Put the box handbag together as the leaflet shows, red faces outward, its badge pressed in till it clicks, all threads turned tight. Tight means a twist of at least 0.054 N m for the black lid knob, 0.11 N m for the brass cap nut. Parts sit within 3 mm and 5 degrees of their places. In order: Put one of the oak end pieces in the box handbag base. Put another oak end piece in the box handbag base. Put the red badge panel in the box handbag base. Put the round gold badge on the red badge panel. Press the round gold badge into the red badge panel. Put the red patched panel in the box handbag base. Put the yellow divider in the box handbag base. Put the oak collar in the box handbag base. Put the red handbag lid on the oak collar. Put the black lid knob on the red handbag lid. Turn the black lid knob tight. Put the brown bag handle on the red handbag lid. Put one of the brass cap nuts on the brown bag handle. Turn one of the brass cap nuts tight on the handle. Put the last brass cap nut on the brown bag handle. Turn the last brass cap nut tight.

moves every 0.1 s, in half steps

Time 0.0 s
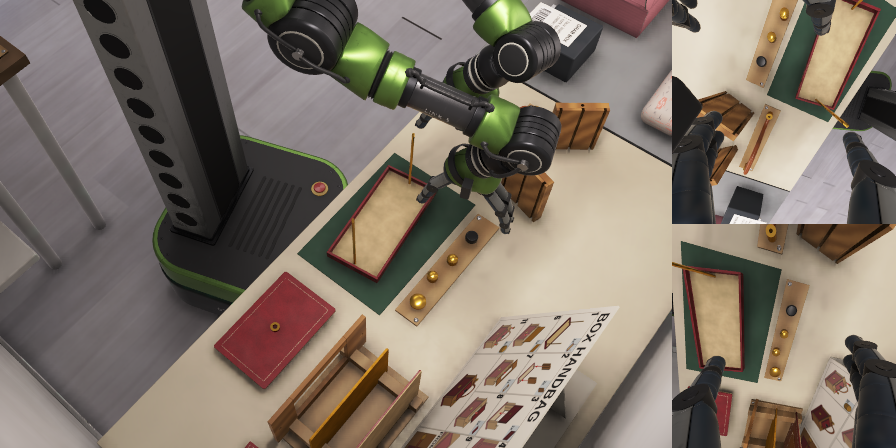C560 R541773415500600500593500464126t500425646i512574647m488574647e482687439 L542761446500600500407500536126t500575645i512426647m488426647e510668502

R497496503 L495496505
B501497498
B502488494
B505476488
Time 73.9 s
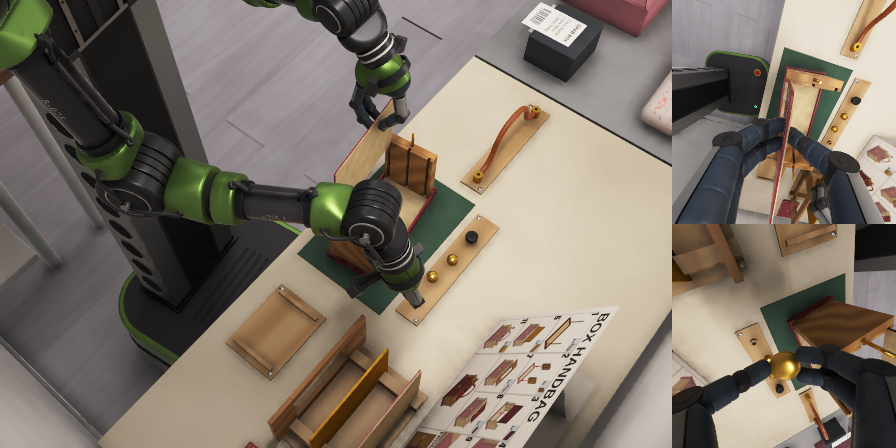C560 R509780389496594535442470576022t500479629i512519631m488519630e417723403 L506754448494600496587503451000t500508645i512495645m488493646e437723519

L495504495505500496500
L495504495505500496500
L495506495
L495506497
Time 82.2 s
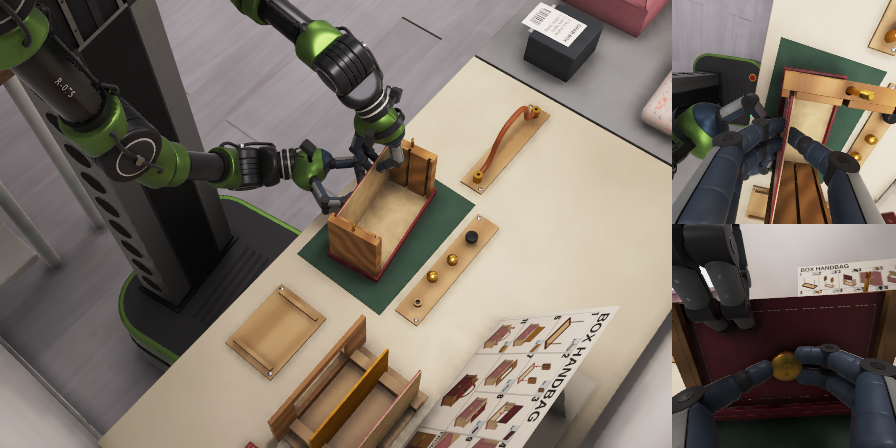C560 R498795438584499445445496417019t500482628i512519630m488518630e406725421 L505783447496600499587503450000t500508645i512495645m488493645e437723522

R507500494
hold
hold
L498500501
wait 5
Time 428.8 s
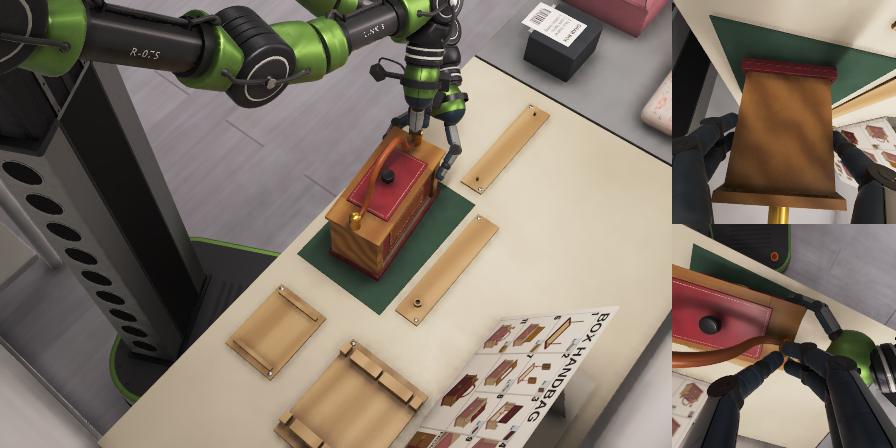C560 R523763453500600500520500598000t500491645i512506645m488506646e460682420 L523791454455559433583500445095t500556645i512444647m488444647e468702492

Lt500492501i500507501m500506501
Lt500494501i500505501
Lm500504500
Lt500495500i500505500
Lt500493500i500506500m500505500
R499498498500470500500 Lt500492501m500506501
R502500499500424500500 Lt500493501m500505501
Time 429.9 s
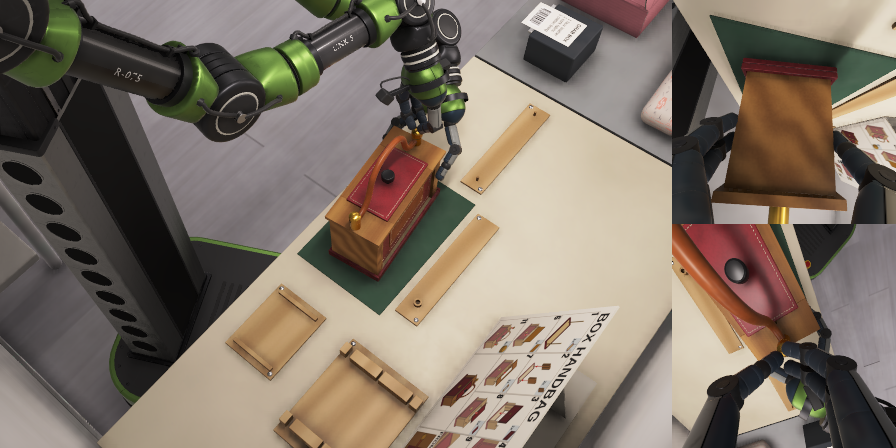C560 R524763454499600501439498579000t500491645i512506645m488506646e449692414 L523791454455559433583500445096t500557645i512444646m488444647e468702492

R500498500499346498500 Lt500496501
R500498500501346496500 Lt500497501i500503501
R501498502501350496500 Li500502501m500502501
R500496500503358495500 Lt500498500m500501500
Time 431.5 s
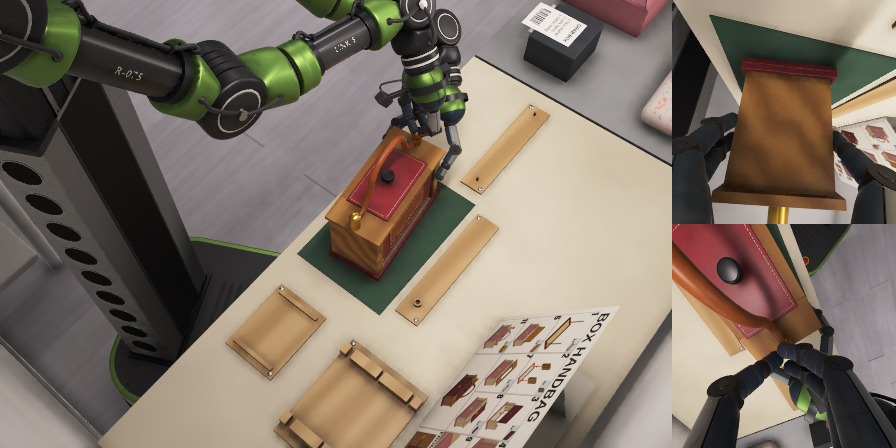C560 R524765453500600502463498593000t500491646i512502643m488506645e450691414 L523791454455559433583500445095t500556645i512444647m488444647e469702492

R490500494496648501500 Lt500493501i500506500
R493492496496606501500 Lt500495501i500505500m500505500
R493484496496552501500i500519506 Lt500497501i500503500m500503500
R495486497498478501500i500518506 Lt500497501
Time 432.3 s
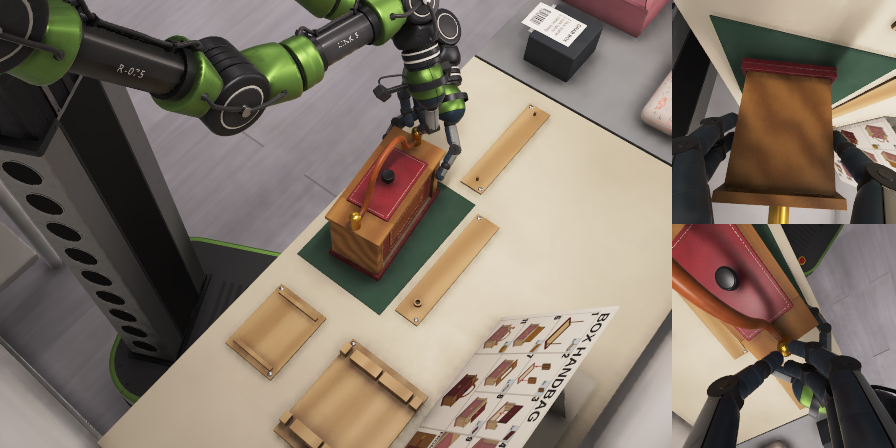C560 R524763454499600502450498586001t500491645i512511647m488506645e451690415 L523791454455559433583500445096t500557646i512444647m488444647e468703492

R501496498499348498500 Lt500492501i500507501m500506501
R500498500499348496500 Lt500488501i500510501m500509501
R500498500501348496500 Lt500487501m500510501
R501498502501352496500
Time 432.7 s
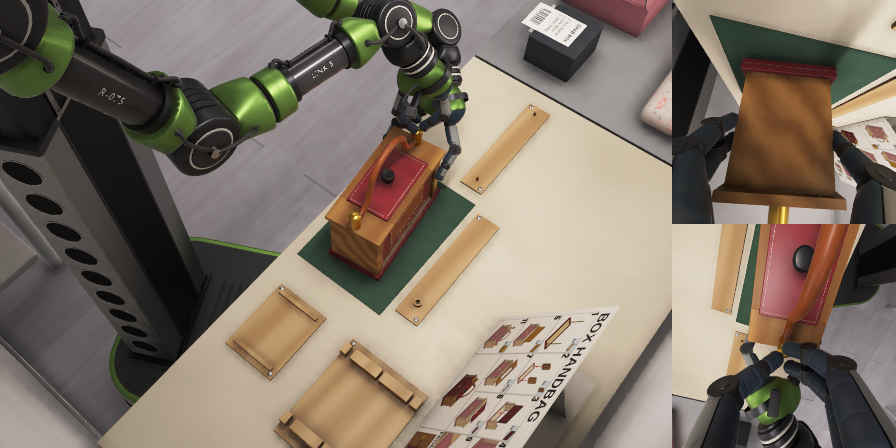C560 R524763454498600500402498518000t500491645i512507646m488506645e440699405 L523791454455558432583500445094t500556646i512445647m488445647e468702492

R501496502503360497500 Lt500489500
R501502502503394495500 Lm500509500
R500514500
R500516500501504498500 Lt500491501i500507501m500507501
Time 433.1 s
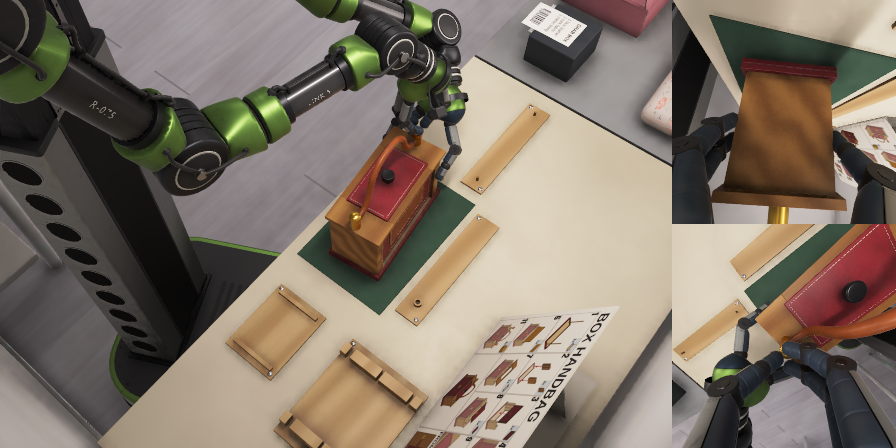C560 R524764454500600499407499464000t500491645i512507646m488506645e437702399 L523791454455559433583500445094t500556645i512444647m488445647e468702492

R497512497502562499500 Lt500494501i500505500m500505501
R497506497500606500500 Lt500496501i500504500m500504501
R499506496500634500500m500501501
R499504496499648498500m500502503 Lt500494500
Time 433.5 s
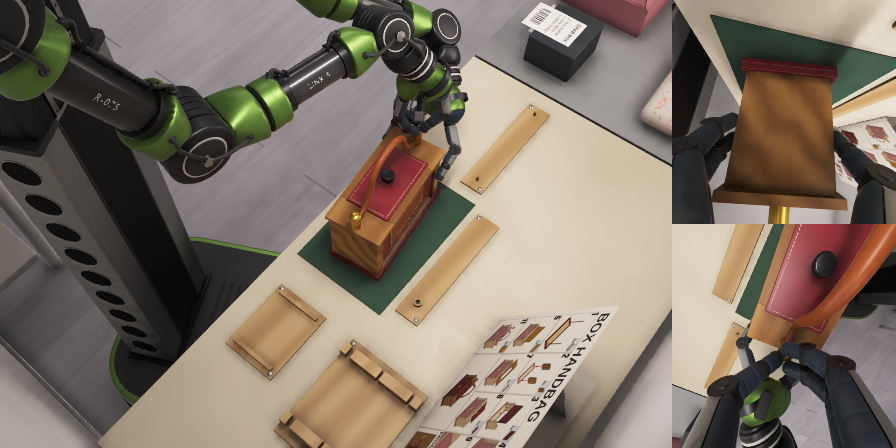C560 R524765454498600500402498519000t500491645i512505645m488505644e439700403 L523791454455559433583500445096t500557645i512444646m488445647e469702492

R501504496499654498500i500502501m500503504 Lt500491501i500506501m500506501
R499504496499656496500i500503502 Li500507501
R499506496498656499500m500506504 Lt500492501i500506501
R499506496496656499500i500503502m500508504
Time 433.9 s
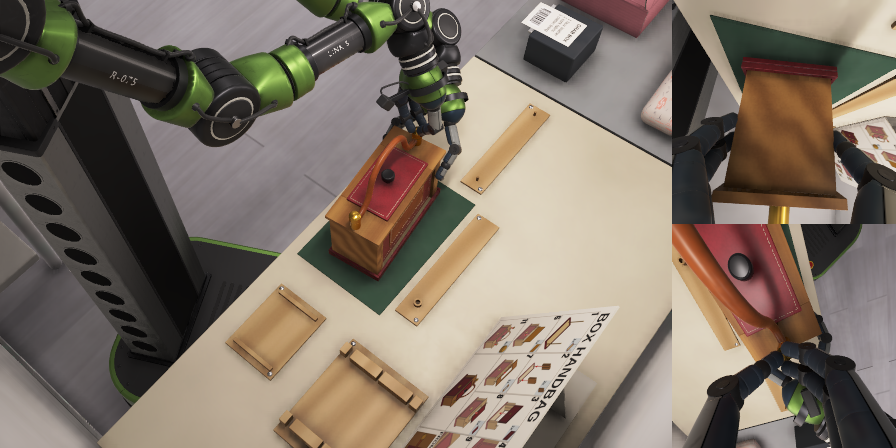C560 R524765454500600502451498587000t500491645i512505645m488503645e448693413 L523791454455559433583500445095t500557645i512444647m488445647e469702492

R496506495496656501500
R496500493496634501500 Lm500506500
R498490492496588501500i500502500m500505501
R498486492496524501500i500504500m500507502
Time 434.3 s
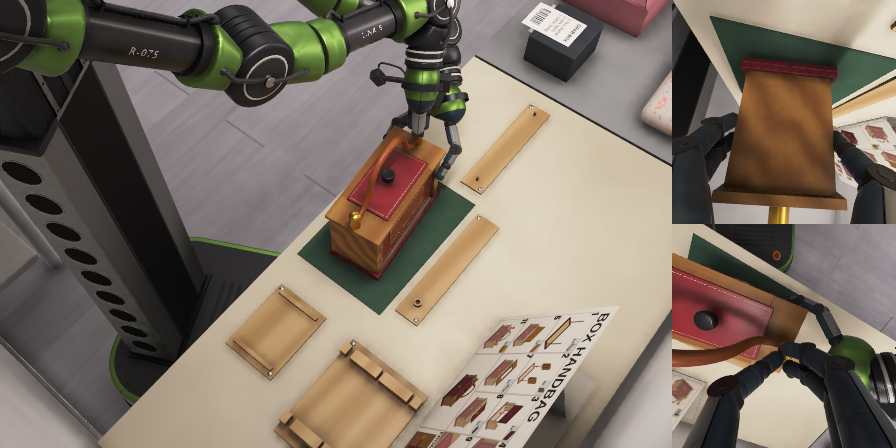C560 R524764453500600501515499599000t500491645i512506646m488506646e460682420 L523791454455558433583500445095t500556645i512444647m488445647e469702492

R501486496498450499500i500504500m500508502
R499490498500396500500i500501500m500502500
R498494499500364500500i500499500m500498499
R498496499499352498500i500498500m500496499 Lt500494501m500506501
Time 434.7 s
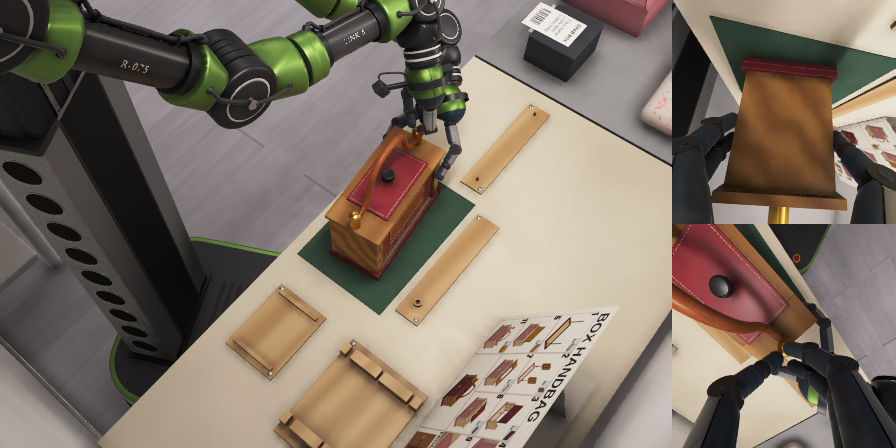C560 R524763454499600501461498592000t500491645i512508645m488509646e453688416 L523791454455559433583500445095t500556646i512444647m488444647e468703492

R499498498499348498500m500496499
R500498500499348498500 Li500505500
R500498500501346496500 Lt500491500i500507500m500506500
R500498500501350496500 Lt500489501m500507501
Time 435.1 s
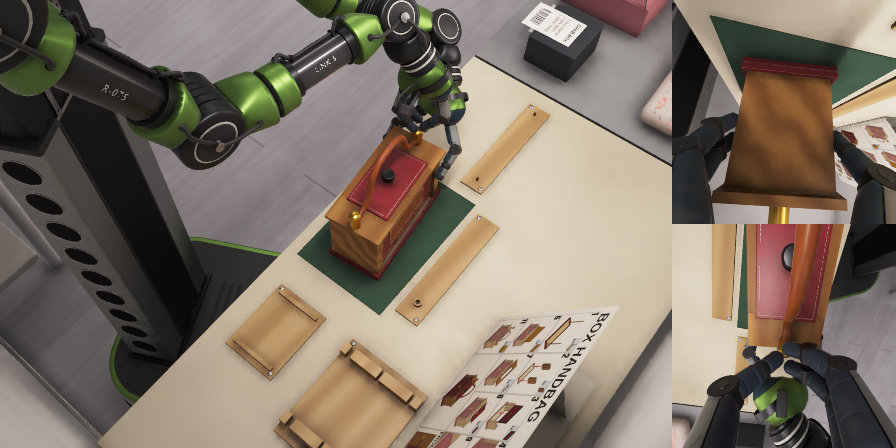C560 R524763454498600500405498530000t500491645i512507645m488506645e442698407 L523791454455558433583500445095t500556645i512445646m488445647e468702492

R500496500503356495500 Lt500490501
R501498502503372495500 Lt500493501i500505501m500506501
R501506502503412497500 Lt500495501i500504501m500505501
R501514502503462497500 Lm500504500
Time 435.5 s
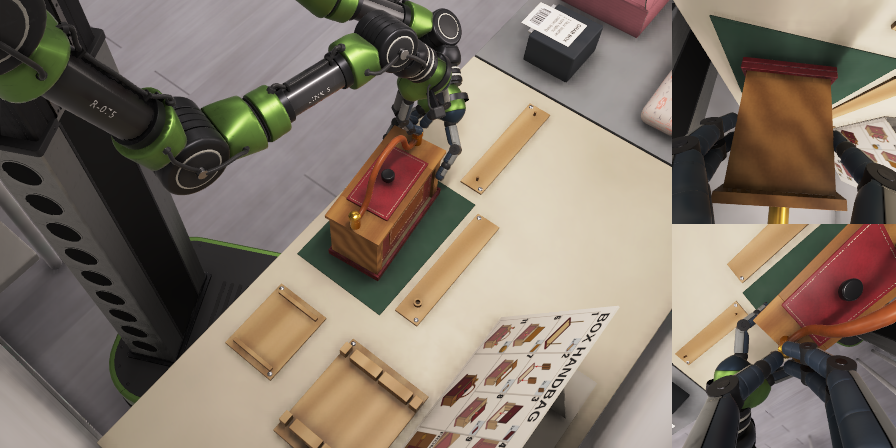C560 R524764454499600500406499466000t500491645i512507645m488506645e437702400 L523791454455559433583500445095t500557646i512444647m488444647e468702492

R499514498502528499500 Lm500505500
R497510497502580499500 Lt500491501i500507501m500507501
R496506495500618500500m500500501 Lt500489501i500508501m500508501
R498506494500640500500m500501502
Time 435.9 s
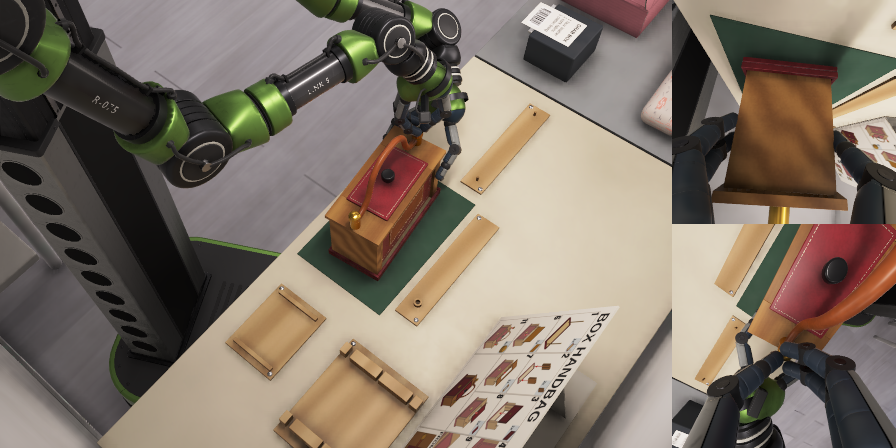C560 R524765454498600501400498507000t500491646i512505645m488505644e438701402 L523791454455559433583500445095t500557646i512445647m488445647e469702492

R499504496499650498500i500503502m500503503 Li500507500
R498504494498656499500i500504503m500504504
R498504494498656499500i500506503m500505504
R498506494496656499500i500507503m500507504 Lt500491501m500507501
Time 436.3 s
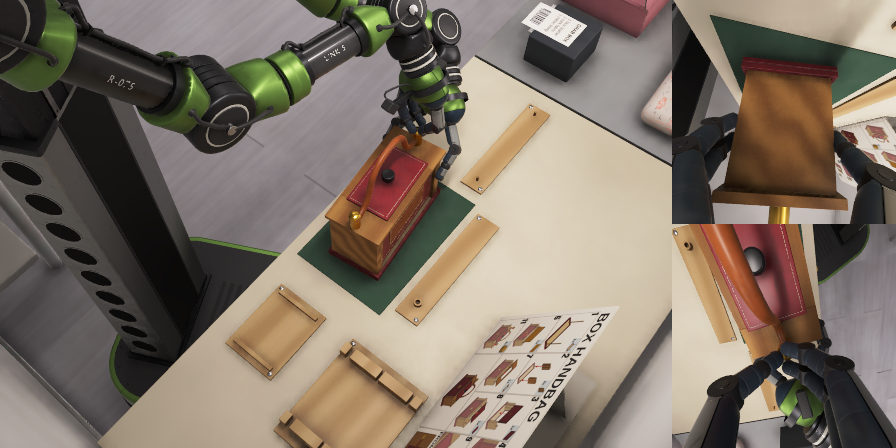C560 R524764453499600502431497573000t500491645i512505646m488504645e446694411 L523791454455559433583500445095t500556646i512445646m488445647e469702492

R496506495496656499500 Li500506501m500506501
R496506495496654499500 Lt500492501
R496498495496618501500 Li500505500
R498488492496570501500 Lt500491500i500506500
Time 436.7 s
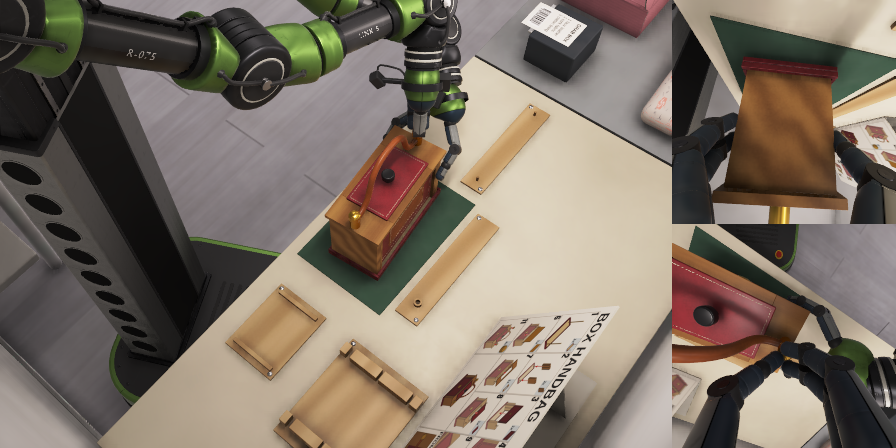C560 R524764453501600501512499599000t500491645i512507646m488505645e459683419 L523791454455559433583500445095t500557646i512445646m488445647e469702492

R498486494 Lt500490500i500507500m500507500
Ri500497498m500500499 Li500507501
Lt500493501i500506501m500506500
Lt500495501i500504501m500505501
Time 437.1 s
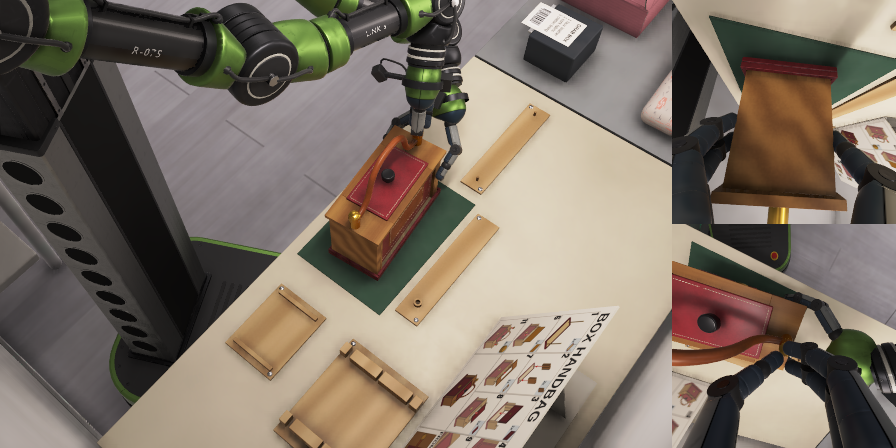C560 R524763453500600500520499598000t500491645i512507646m488507646e461681420 L523791454455559433583500445095t500556645i512444646m488444647e468703492

Lt500497501i500503501m500504501
Lm500503500
Lm500503500
Lt500492501i500506501m500506501
Lt500489501i500508501m500508501
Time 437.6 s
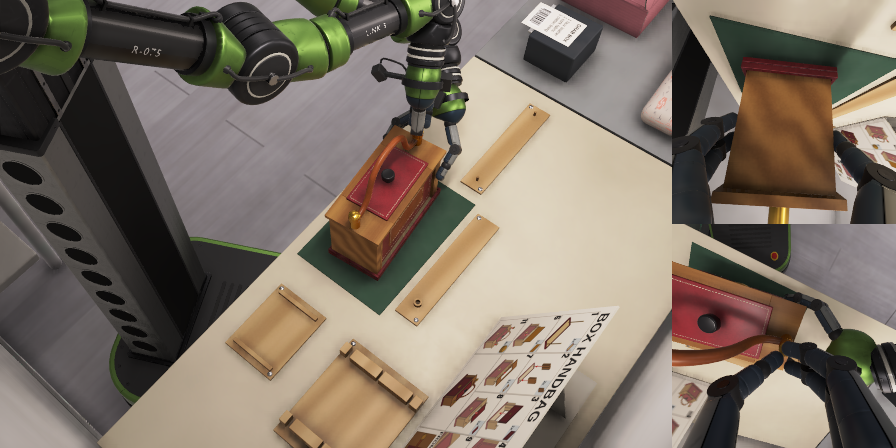C560 R524763453500600500520500598000t500491645i512506645m488507646e461681420 L523791454455559433583500445095t500556646i512444647m488445647e468702492

hold
Li500508500
hold
Lt500491501
hold
R497496497500498500500 Lt500493501i500506501m500506501
R498498499500462500500 Li500505501
R498498501500414500500
R499498502500374500500 Lt500492500i500507500
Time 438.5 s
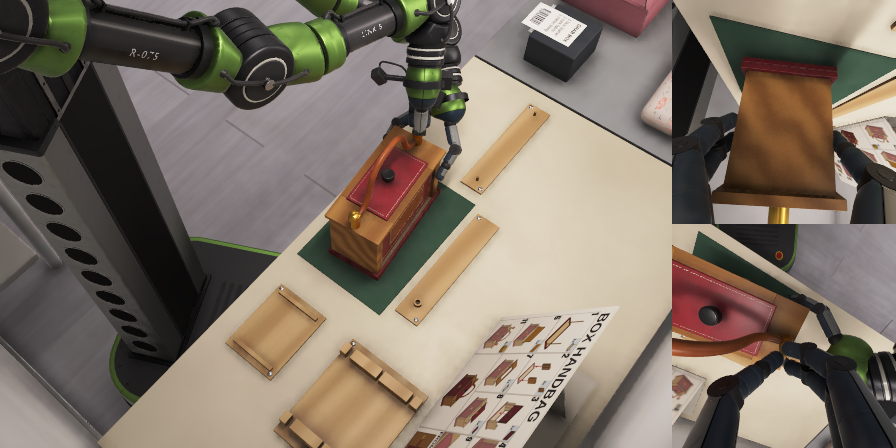C560 R524763453500600501502499600000t500491645i512506645m488507646e458684419 L523791454455558433583500445095t500556646i512444647m488444647e468702492

R500498500499356498500 Lt500490501i500508501m500508501
R499498498499350498500
R499498498499348498500 Lt500491501
R500496500499346498500 Li500507500m500507500
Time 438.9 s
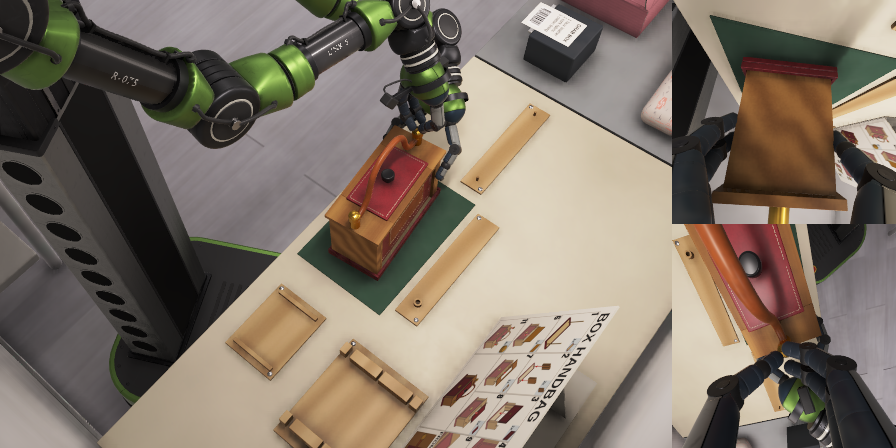C560 R524763454498600501428498569000t500491645i512506645m488507646e446695411 L523791454455559433583500445095t500556646i512445647m488445647e468702492

R501496502501348498500
R501496502503350495500 Li500506500m500506500
R501498502503356495500 Lt500493501i500505501
R501504502503386495500 Lt500494501m500505501
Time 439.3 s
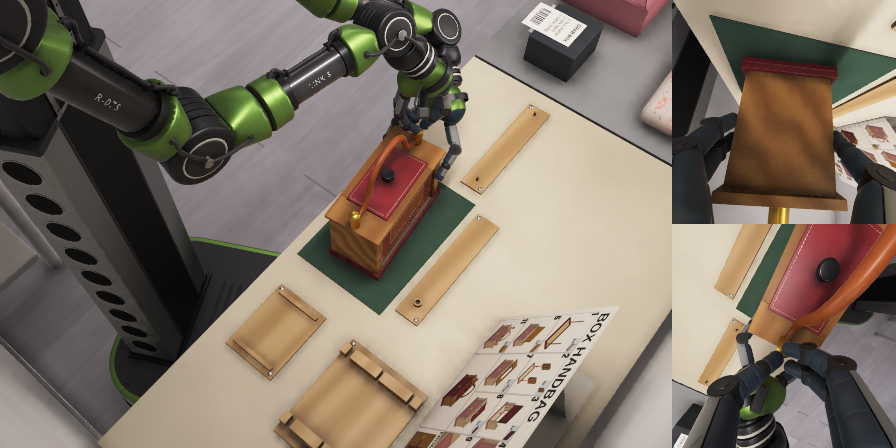C560 R524763454498600499400498491000t500491645i512506645m488507646e438701402 L523791454455558433583500445095t500556646i512444646m488445647e468702492

R501512502503432497500 Lt500495501i500504501m500504501
R500514500503494497500
R499512496502556499500 Lt500492500i500506500m500506500
R497506497502602499500 Lt500488501i500509501m500509501
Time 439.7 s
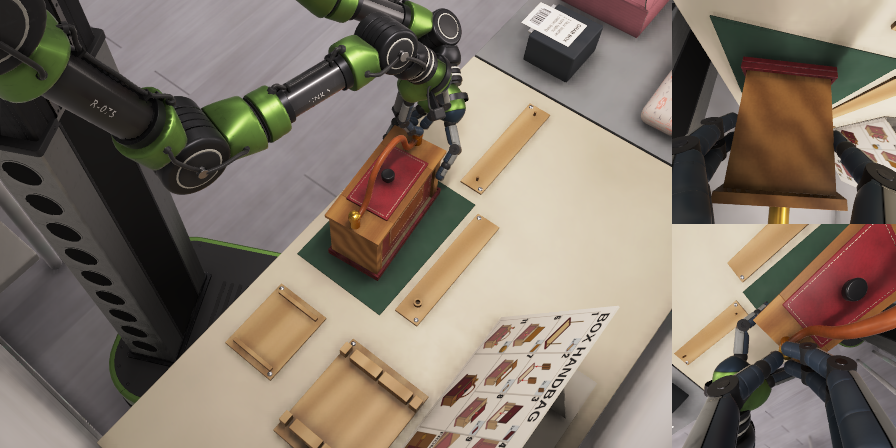C560 R524765454499600500404499473000t500491645i512505645m488507645e437702400 L523791454455559433583500445095t500557646i512444647m488445647e469702492

R498506494500632500500i500501501m500499500 Lt500487501m500509501
R498504494499646498500i500504503m500498500 Lt500490501i500507501m500507501
R498502494499654498500i500507505m500497500 Lt500492501i500506501m500506501
R498504494497656497500i500509505m500496499 Li500506500
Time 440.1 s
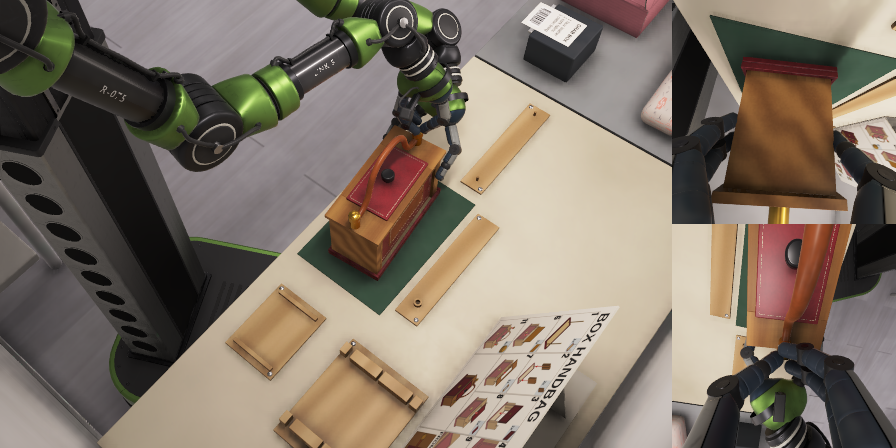C560 R524765454498600501412498547000t500491646i512502644m488507646e443697408 L523791454455559433583500445095t500556646i512445647m488445647e469702492

R496504493498656499500i500513506m500495498
R494504493496656499500
R493504496498656501500i500505502m500502500
R493498496496638501500i500509503
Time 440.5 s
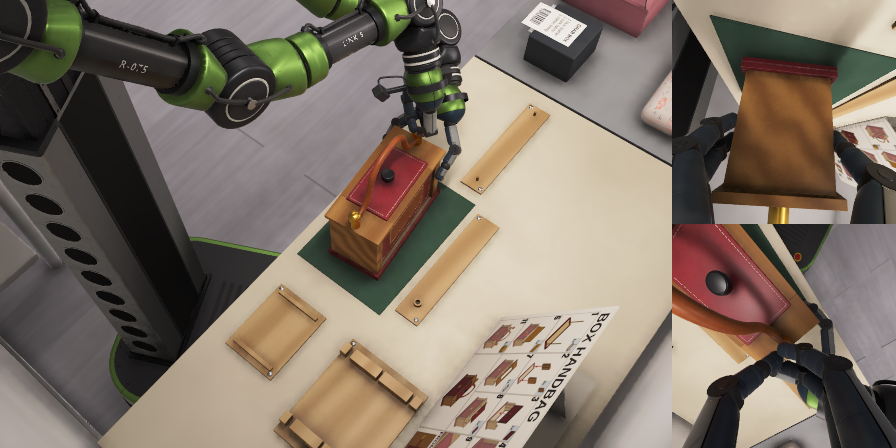C560 R524765454500600502479498598000t500491646i512501643m488503645e455687418 L523791454455559433583500445095t500556646i512444646m488444647e469702492

R492488494496594501500i500514505 Lt500493501
R494482493496530501500i500519507
R495484497498456501500i500518506
R498490499500400500500i500507502
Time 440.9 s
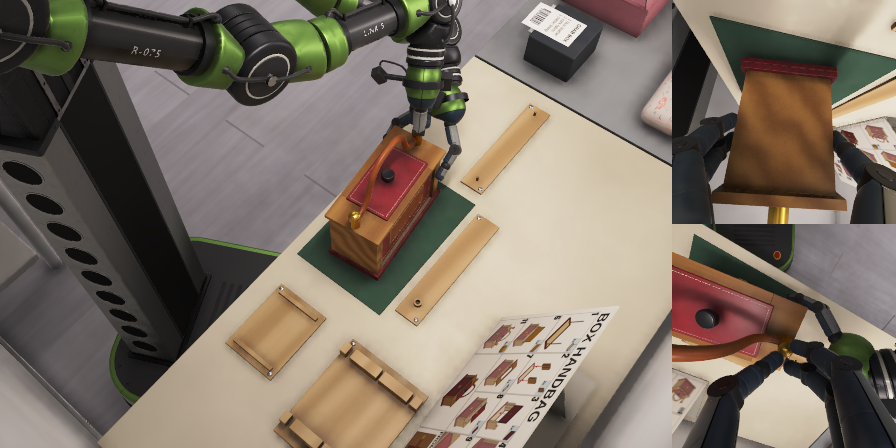C560 R524763453500600500508500600004t500491646i512517649m488506645e459682420 L523791454455558433583500445095t500556646i512444646m488444647e468703492

R499494498500366500500i500493498 Lt500492501i500507501
R501496498499352498500i500488496
R501498498499348498500i500489497 Lt500491501
R500498500499348498500i500494498 Lm500508501
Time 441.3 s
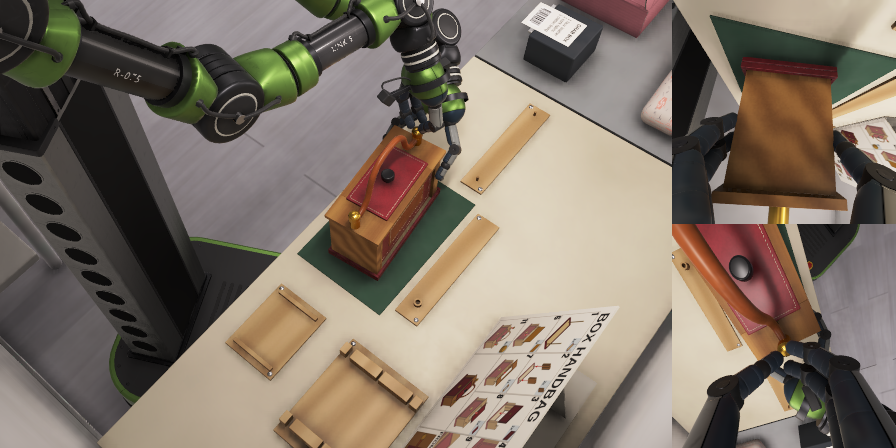C560 R524763454499600501444498583000t500491646i512511647m488506645e447694412 L523791454455559433583500445095t500556646i512444646m488444647e468702492

R500498500499348498500i500497499 Lt500490500i500508500m500508500
R498496501501350496500
R499496502503354495500 Li500508501
R501498502503368495500 Lt500493501i500506501m500506501
